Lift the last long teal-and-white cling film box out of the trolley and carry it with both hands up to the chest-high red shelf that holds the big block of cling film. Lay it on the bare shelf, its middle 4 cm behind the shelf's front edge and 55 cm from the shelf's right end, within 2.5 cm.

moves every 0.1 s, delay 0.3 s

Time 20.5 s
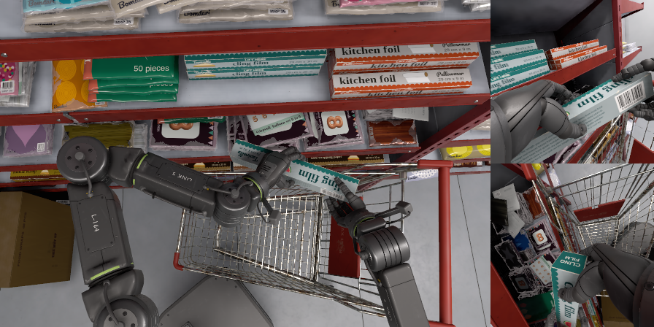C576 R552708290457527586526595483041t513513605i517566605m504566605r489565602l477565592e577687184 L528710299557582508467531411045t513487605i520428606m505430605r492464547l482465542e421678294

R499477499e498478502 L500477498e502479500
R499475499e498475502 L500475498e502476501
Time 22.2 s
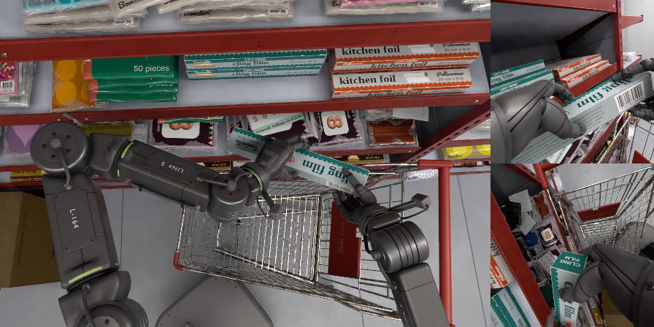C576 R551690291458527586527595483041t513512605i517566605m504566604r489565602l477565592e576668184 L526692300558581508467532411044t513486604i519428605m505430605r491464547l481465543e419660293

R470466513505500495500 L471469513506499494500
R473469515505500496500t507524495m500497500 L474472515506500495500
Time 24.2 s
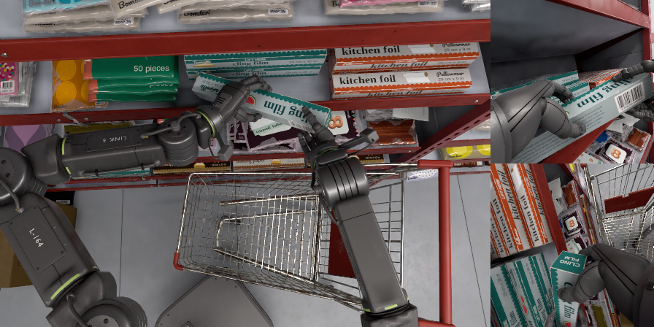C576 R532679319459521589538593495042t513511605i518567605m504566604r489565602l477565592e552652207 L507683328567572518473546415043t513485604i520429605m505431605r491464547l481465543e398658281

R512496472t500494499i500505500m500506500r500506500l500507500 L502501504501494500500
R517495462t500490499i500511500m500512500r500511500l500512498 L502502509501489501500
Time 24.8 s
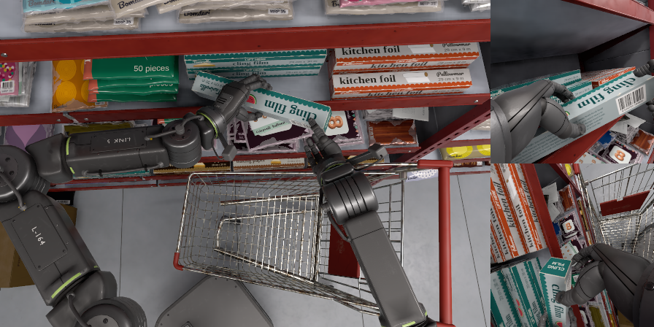C576 R536678309460522589538593494063t513502604i518578605m503577605r489576602l477577591e566649197 L508684331565572524481547414043t512486605i520430606m506431605r491464547l481465543e402658284

R515496454 L500505515501481504500
R511497464t500501500 L500505512501484505500t504477494
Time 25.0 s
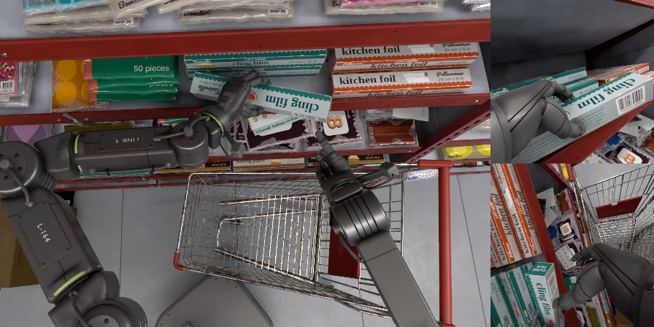C576 R540677300460522589537593494078t513495605i517586605m503585605r489583602l477583589e572648190 L508685334561573531489547412043t512486605i520430606m506431605r491464547l481465542e405659286

R508497474i500499500 L499505509500487504500
R504498485 L499503505500491503500
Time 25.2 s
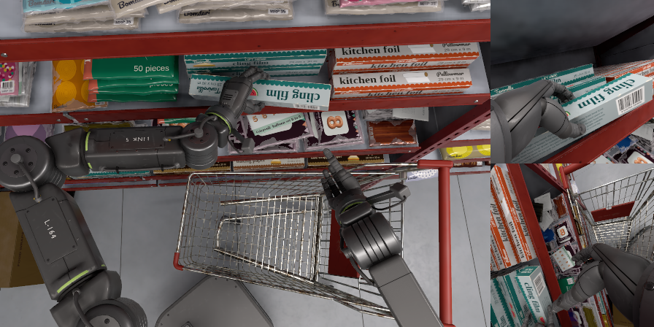C576 R543676292460522589538593494077t512495605i518584605m503584605r489584602l477583588e577647183 L508686338555574538498547412043t512486605i520430606m506431605r491464547l481465542e409659289

hold
hold
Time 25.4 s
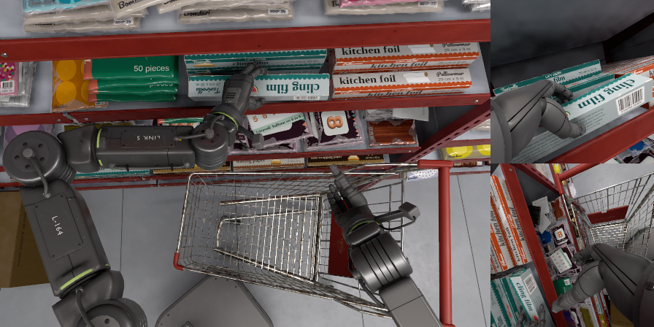C576 R545676286460522589537593494076t512495605i518584605m503583605r489584602l477583588e580647178 L508687340549576544505547412043t512486605i520430606m506431605r491464547l481465542e413660290

L499499498500499500500
hold
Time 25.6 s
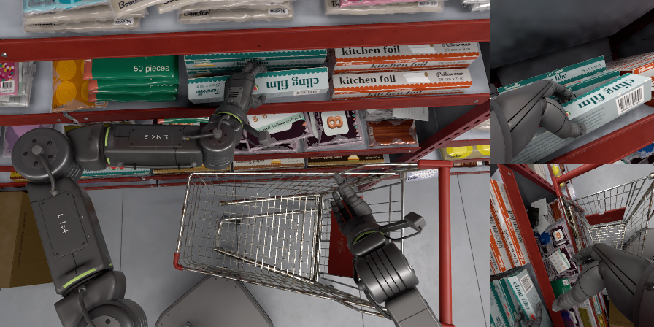C576 R545676284460522589537593494075t513496605i518583605m503583605r489584602l477583588e581647177 L507688341545577546509547412043t513486605i520430606m506431605r491464547l481465542e414660291

hold
hold
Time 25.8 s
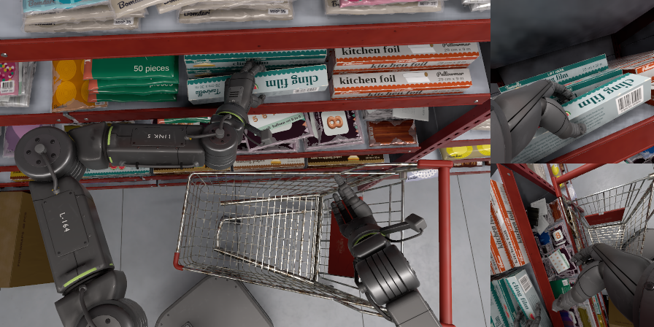C576 R545676284460522589537593494075t513496605i518583605m503583605r489584602l477583588e581647177 L507688342544577546510547412043t513486605i520430606m506431605r491464547l481465542e414660291

hold
hold
L500498498
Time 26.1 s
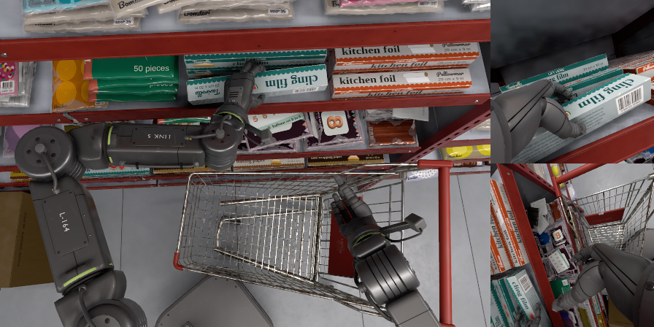C576 R545676284460522589537593494075t513496605i518583605m503583605r489584602l477583588e581647177 L507688341544577546510547412043t513486605i520430606m506431605r491464547l481465542e415660291

hold
L500498497
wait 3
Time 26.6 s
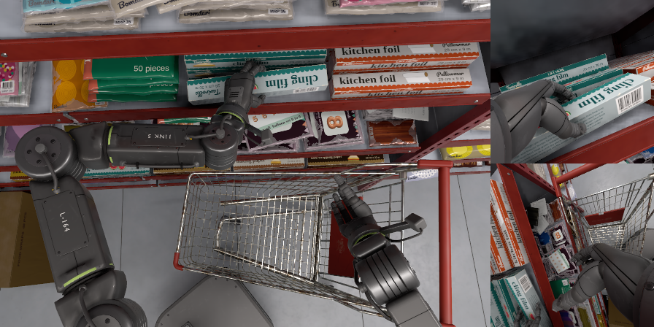C576 R545676284460522589537593494075t513496605i518583605m503583605r489584602l477583588e581647177 L507688341544577546510547412043t513486605i520430606m506431605r491464547l481465542e415660291

L500500499
L500501499499500501500
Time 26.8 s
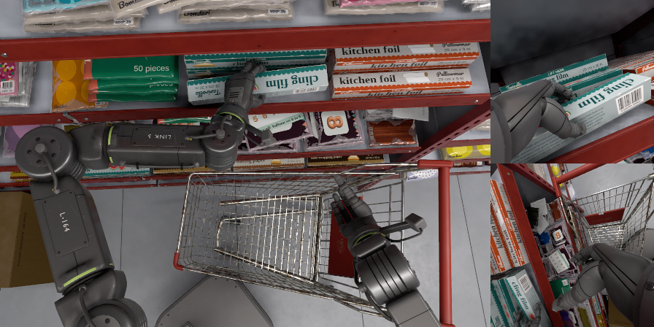C576 R545676284460522589537593494075t513496605i518583605m503583605r489584602l477583588e581647177 L507688341544577546510547412043t513486605i520430606m506431605r491464547l481465542e415660291

L502504499498501503500
L503506499496501505500
L503507499495502506500
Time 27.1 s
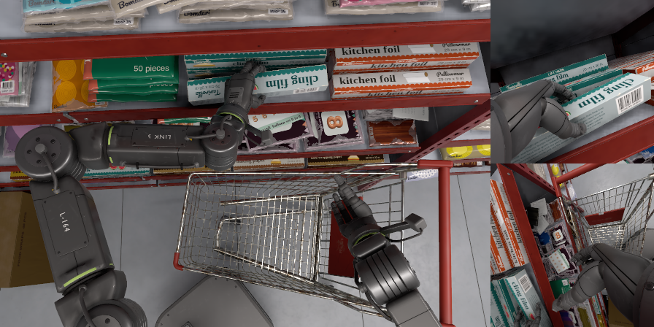C576 R545676284460522589537593494075t513496605i518583605m503583605r489584602l477583588e581647177 L507688341544577546510547412043t513486605i520430606m506431604r491464547l481465542e415660291

L503507499495502506500
L502505499496501504500
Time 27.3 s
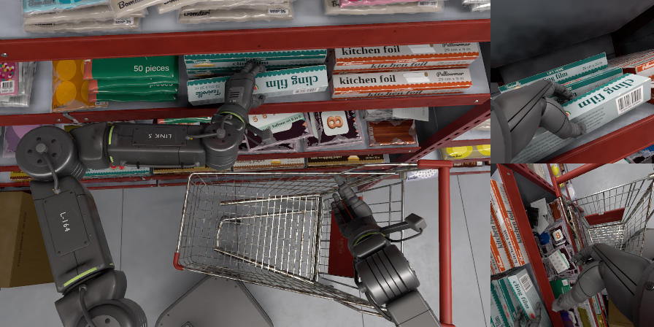C576 R545676284460522589537593494075t513496605i518583605m503583605r489584602l477583588e581647177 L508689342543578545509546412043t513486605i520430606m506431604r491464547l481465542e416660292

hold
L500500499499500501500
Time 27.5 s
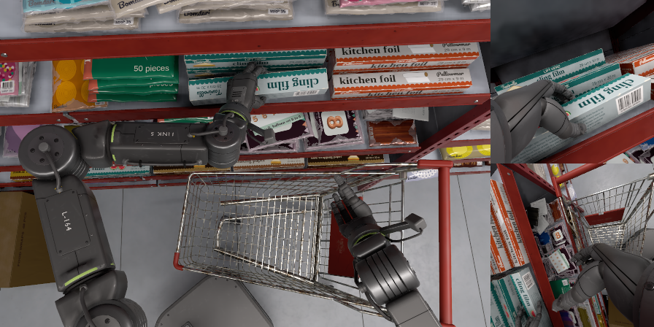C576 R545676284460522589537593494075t513496605i518583605m503583605r489584602l477583588e581647177 L508691342541581542507544410042t513486605i520430606m506431604r491464547l481465542e416660292

hold
hold
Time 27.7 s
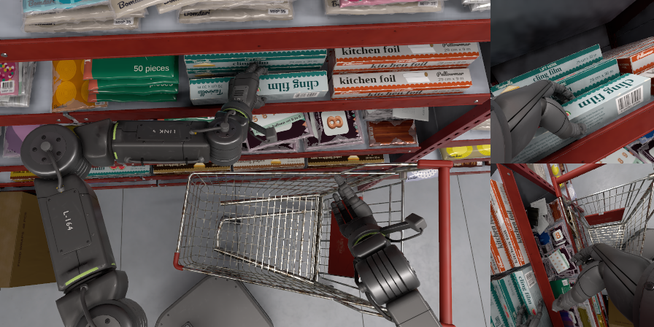C576 R545676284460522589537593494075t513496605i518583605m503583605r489584602l477583588e581647177 L509692342538584539504541409042t513486605i520430606m506431604r491464547l481465542e417660292

hold
L500500498t501488498i499506500m500505500
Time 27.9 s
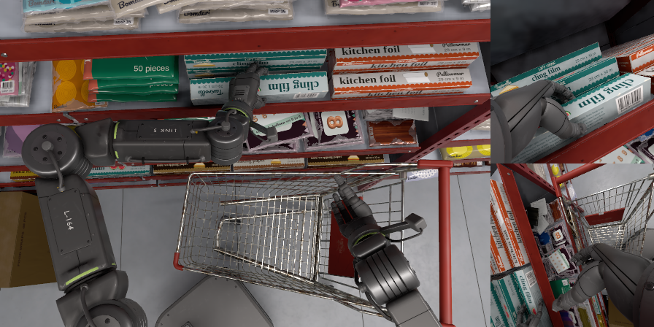C576 R545676284460522589537593494075t513496605i518583605m503583605r489584602l477583588e581647177 L509692342538584539504541409042t513486605i520430606m506431604r491464547l481465542e417660292

Lt499500500i500501500m500501500
Lt500501500i500499500m500499500
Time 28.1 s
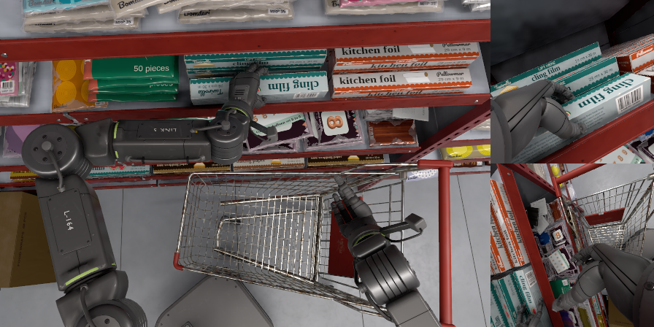C576 R545676284460522589537593494075t513496605i518583605m503583605r489584602l477583588e581647177 L509692342538584539504540409042t513486605i520430606m506431604r491464547l481465542e417660292

L500499498t500501500i500499500m500499500
Lt500501500i500498500m500498500
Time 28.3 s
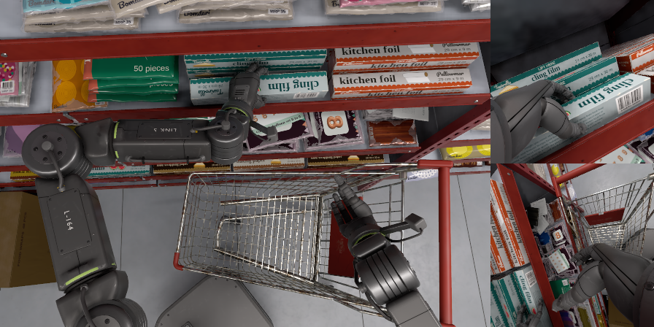C576 R545676284460522589537593494075t513496605i518583605m503583605r489584602l477583588e581647177 L509692342538584539504540409044t513486605i520429606m506431605r491464547l481465542e417660292

Lt500502500i500498500m500498500
Lt500503500i500497500m500497500
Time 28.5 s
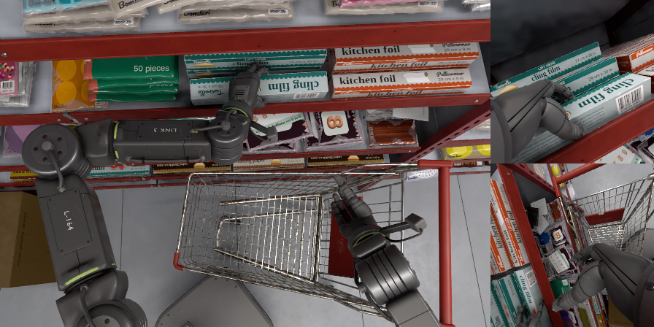C576 R545676284460522589537593494075t513496605i518583605m503583605r489584602l477583588e581647177 L509692342538584539504540409047t513488605i520428606m506429605r491464547l481465542e417660292

Li500498500
Lm500499500
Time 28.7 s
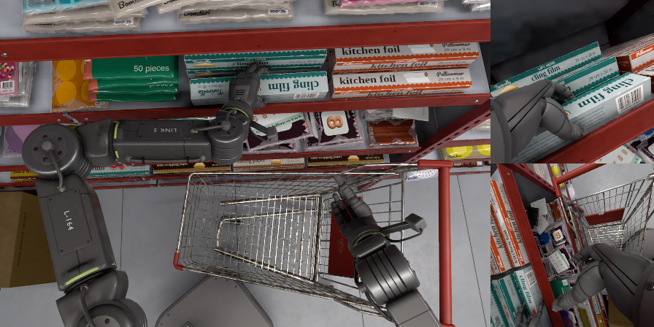C576 R545676284460522589537593494075t513496605i518583605m503583605r489584602l477583588e581647177 L509692342538584539504540409049t513489605i520426606m506428605r491464547l481465542e417660293

Li500502500
Li500503500m500501500
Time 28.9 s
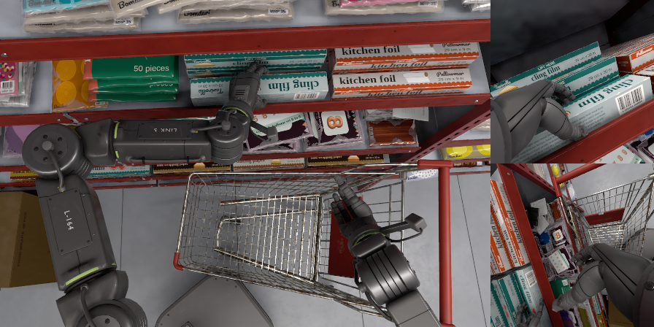C576 R545676284460522589537593494075t513496605i518583605m503583605r489584602l477583588e581647177 L509692342538584539504540409053t513491605i520425606m506426605r491464547l481465542e417660293

Li500504500m500503500
L500498498
L500496498
L500492497i500502500
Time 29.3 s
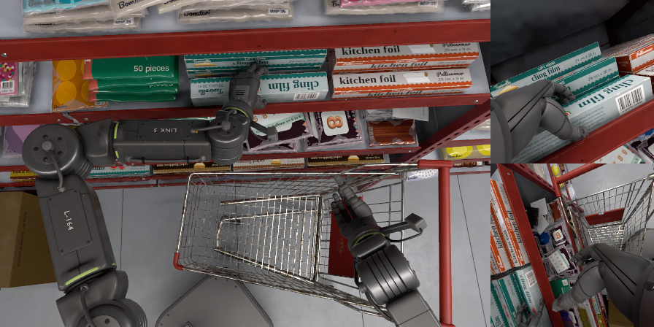C576 R545676284460522589537593494075t513496605i518583605m503583605r489584602l477583588e581647177 L509692342538584539504540409051t513491605i520427606m506427605r491464547l481465542e417660293

L500485495t500499500i500501500
L500480489
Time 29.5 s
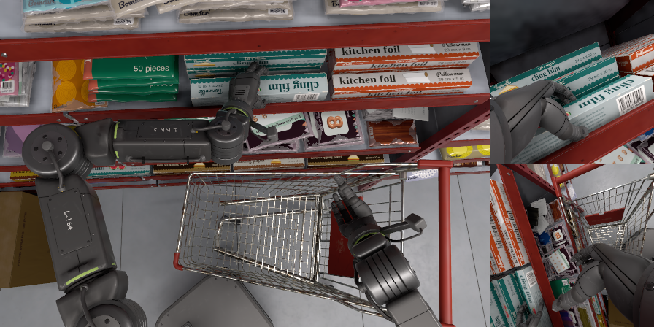C576 R545676284460522589537593494075t513496605i518583605m503583605r489584602l477583588e581647177 L509692342538584539504540409050t513491605i520428606m506429605r491464547l481465542e417660293

L501477480500501500500t500502500r500500501l501501502
L502479468500503500500t500508500i500495500m500495500r500503503l500501503
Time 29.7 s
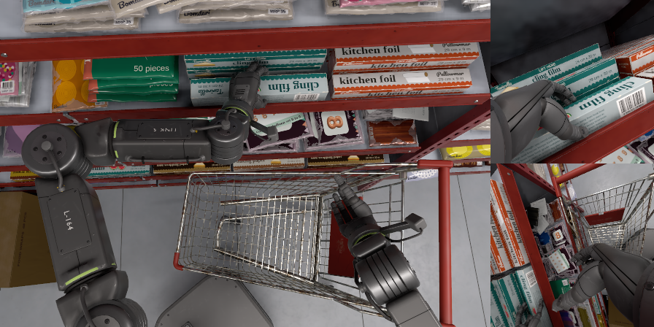C576 R545676284460522589537593494075t513496605i518583605m503583605r489584602l477583588e581647177 L509690341538584539504540409049t513491605i520429606m506429605r491464547l481465542e417660292

L502484457500506500500t499513500i500489500m500489500r500502505l501502505
L502489448500509500500t499516499i500485499m500484500r500501503l500501502
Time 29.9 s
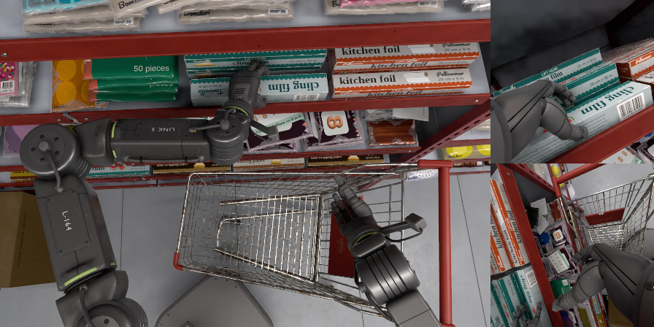C576 R545676284460522589537593494075t513496605i518583605m503583605r489584602l477583588e581647177 L509686339538584539504540409049t513491605i520429606m506429605r491464547l481465543e417659292

L502493443500511500500t500513498i500487498m500486500r500500502l501502503
L502495446500512500500r500500502
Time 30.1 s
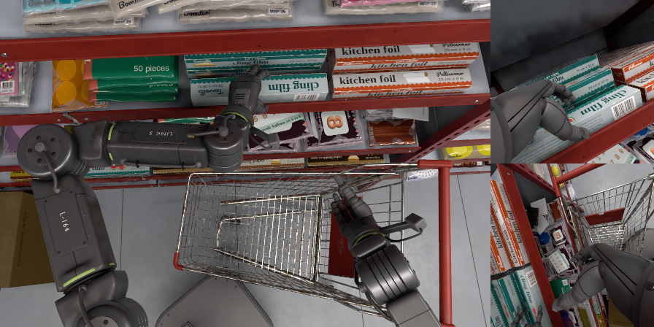C576 R545676284460522589537593494075t513496605i518583605m503583605r489584602l477583588e581647177 L509684334539584538502540409056t513495605i520426606m506427605r492466549l481466545e417659292

L502497455500510500500t500503499l501501502
L501498468500507500500r500500502
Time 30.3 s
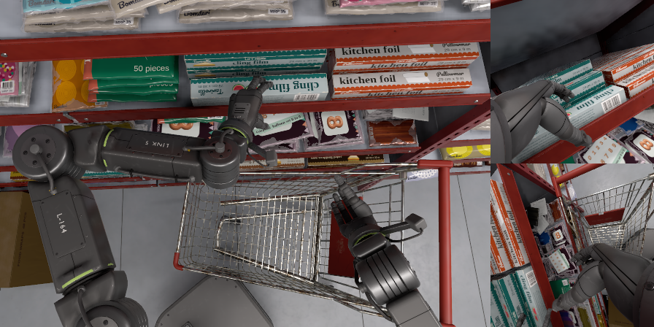C576 R545676284460522589537593494075t513496605i518583605m503583605r489584602l477583588e581647177 L510682322542584535495541409081t513508604i520414605m506414605r492466552l482467547e414658291

L501499481r500500502l500500501
hold
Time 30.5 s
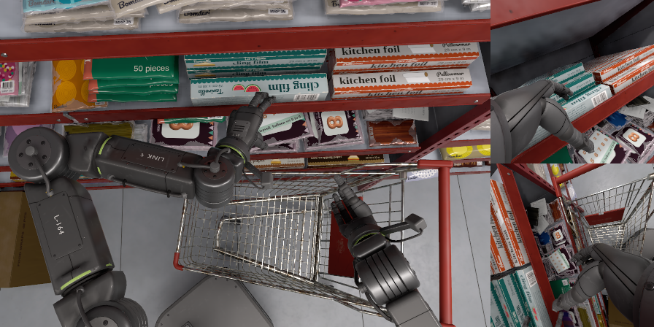C576 R545676283460522589537593494075t513496605i518583605m503583605r489584602l477583588e581647177 L510681314544584533489541409081t513510603i520411604m506411605r492466553l482468548e413658291

L500499496499501500500
Lr500500501l500499501
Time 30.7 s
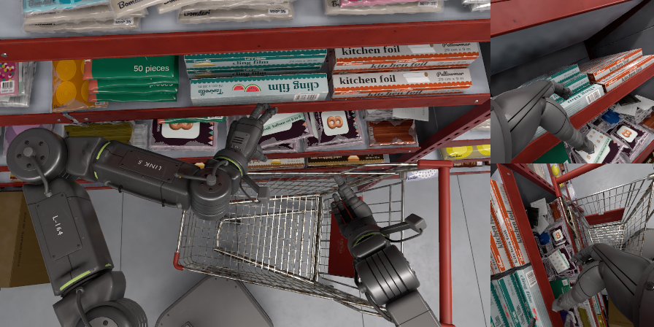C576 R545676284460522589537593494075t513496605i518583605m503583605r489584602l477583588e581647177 L510681310545584531487541410081t513511603i520411604m506410605r492466554l482468549e413658291

L499499498
hold
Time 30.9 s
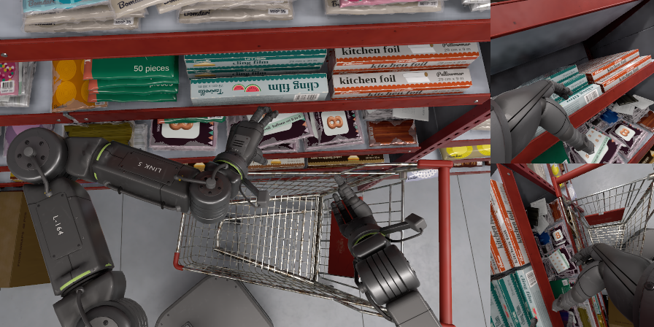C576 R545676284460522589537593494075t513496605i518583605m503583605r489584602l477583588e581647177 L510681309545584531486540410081t513511603i520411604m506410605r492466555l482468549e413658291

hold
hold
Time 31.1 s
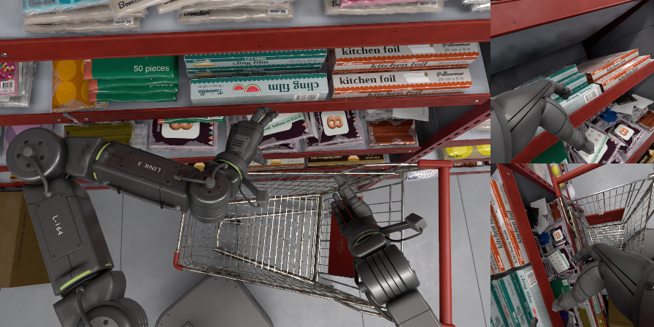C576 R545676284460522589537593494075t513496605i518583605m503583605r489584602l477583588e581647177 L510681309545584530486540409081t512511603i520411604m506410605r492466555l482467550e413658290

hold
hold
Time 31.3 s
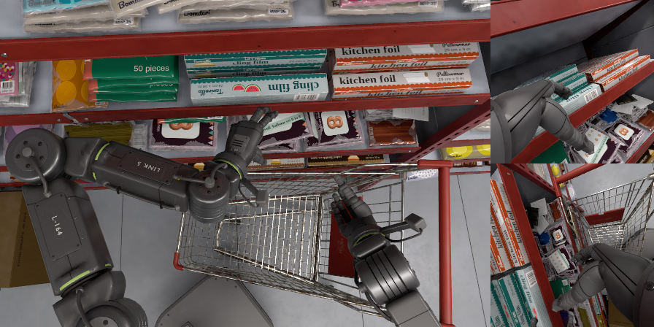C576 R545676284460522589537593494075t513496605i518583605m503583605r489584602l477583588e581647177 L510681309545584530486540409081t512511603i520411604m506410605r492466556l482467550e413658290

hold
hold
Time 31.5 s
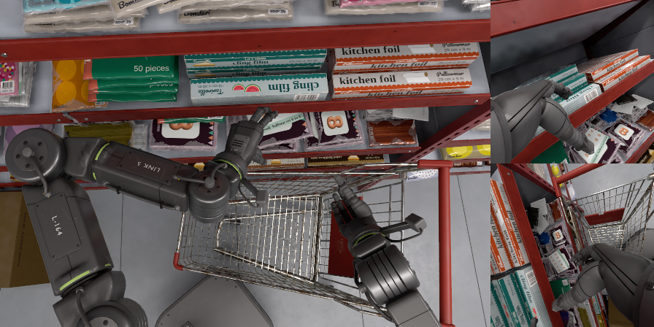C576 R545676284460522589537593494075t513496605i518583605m503583605r489584602l477583588e581647177 L510681309545584530486540409081t512511603i520411604m506410605r492466556l482467550e413658290

hold
hold
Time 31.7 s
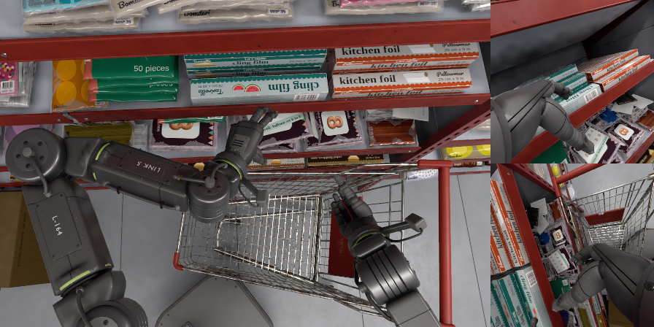C576 R545676284460522589537593494075t513496605i518583605m503583605r489584602l477583588e581647177 L510681309545584530486540409081t512511603i520411604m506410605r492466556l482467550e413658290

hold
hold
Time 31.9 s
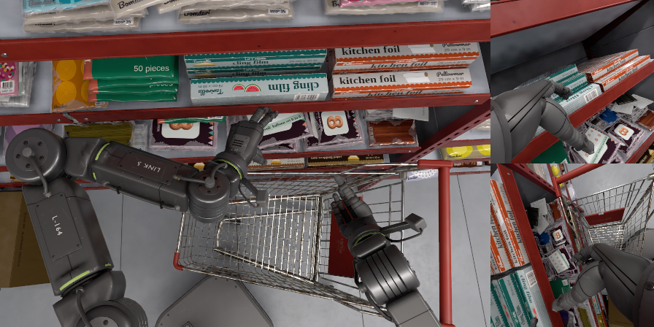C576 R545676284460522589537593494075t513496605i518583605m503583605r489584602l477583588e581647177 L510681309545584530486540409081t512511603i520411604m506410605r492466556l482467550e413658290

hold
hold
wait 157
done
